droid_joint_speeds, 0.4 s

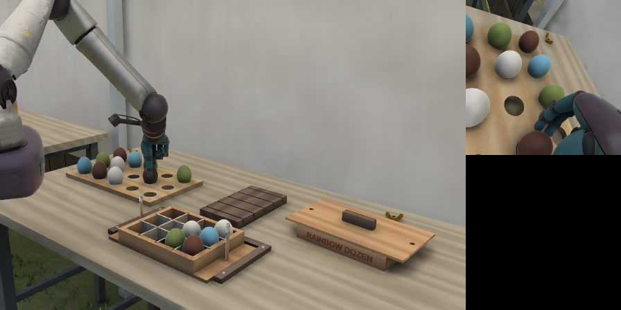R joints -62 61 -42 104 109 54 -125, 444 323 51, 0 0 -100, 25 97 0, 37, tips 15 19 124, 24 71 126, 6 72 125, -10 40 62, -21 39 56. Torso joints 736. Base. Camera 153 -1003 515, 37 88 -29, 93 -37 3

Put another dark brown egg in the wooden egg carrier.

[0.12, -0.19, -0.21, 0.18, -0.27, 0.24, -0.03, 0.77, 0.000, 0.000, 0.000, 0.000, 0.000, 0.000, 0.000, 0.000, 0.000, 0.000, 0.000, -0.004, -0.001, 0.001, -0.004, -0.001, 0.000, 0.000, 0.000]
